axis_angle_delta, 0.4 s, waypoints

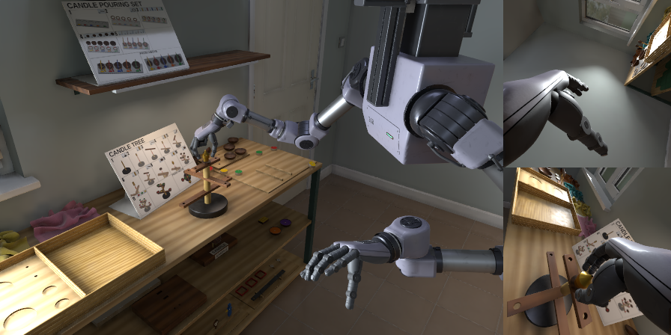R 574 -449 251, -1 -2 -100, 100 9 -1, 40, tips 15 19 125, 23 74 125, 5 75 125, -11 40 66, -27 38 60. L 314 365 309, 59 53 -61, -77 13 -62, 96, tips 15 12 123, 26 -105 124, 5 -106 125, -16 -106 122, -40 -102 103. Base. Camera 533 897 851, -10 -89 -44, -99 10 1

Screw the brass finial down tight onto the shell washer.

right position: 0.0 -0.1 0.1; rotation: 0.02 0.01 1.00 43.6; gripper: 4.0; thumb: 0.0 0.0 0.0; index: 0.0 0.0 0.0; middle: 0.0 0.0 0.0; ring: 0.0 0.1 0.0; little: 0.0 0.0 0.0
left position: 0.0 0.0 0.0; rotation: 0.70 -0.23 0.68 0.1; thumb: 0.0 0.0 0.0; index: 0.0 0.0 0.0; middle: 0.0 0.0 0.0
